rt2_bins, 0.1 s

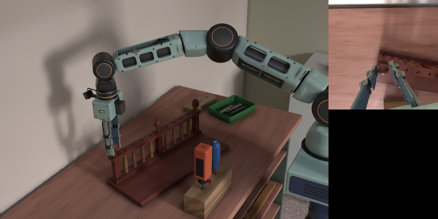R 644 236 162, 0 -1 -100, 22 -98 1, 37. Base. Camera -139 1143 938, 47 -74 -48, -85 -52 -4

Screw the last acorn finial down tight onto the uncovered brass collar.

0 129 128 128 128 127 172 187 128 128 128
